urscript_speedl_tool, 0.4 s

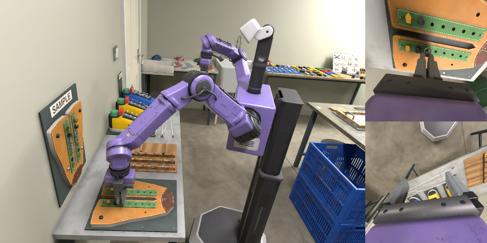R 154 389 1340, 0 100 0, -25 0 -97, 94. L -172 652 633, 0 100 0, 100 0 4, 9. Base. Camera 707, 4 45 89, 100 -8 0

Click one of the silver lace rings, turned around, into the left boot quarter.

speedl(in_tool([0.000, 0.000, 0.000, 0.00, 0.00, 0.00]), a=5) # right
rq_move(0) # right
speedl(in_tool([0.003, 0.001, 0.018, 0.00, 0.00, 0.00]), a=5) # left
rq_move(255) # left
set_base([0.000, 0.000, 0.000])
